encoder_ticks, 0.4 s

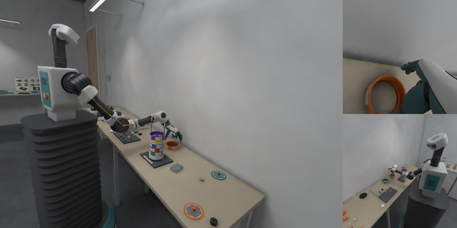R joints 32 14 64 -12 -67 42, 585 -427 71, 0 0 -100, 71 -71 0, 96, tips 15 -18 121, 22 112 121, 4 112 125, -10 40 66, -22 39 60. Torso joints 405. Base. Camera -402 -1137 609, 77 58 -26, 61 -79 7
2414,2212,2774,1910,1281,2531,96,15,-18,121,22,112,121,4,112,125,-10,40,66,-22,39,60,405,0,0,2048

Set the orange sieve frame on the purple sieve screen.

2412,2211,2765,1907,1292,2535,96,15,-18,121,22,115,120,4,113,125,-10,40,65,-21,39,60,405,0,0,2048
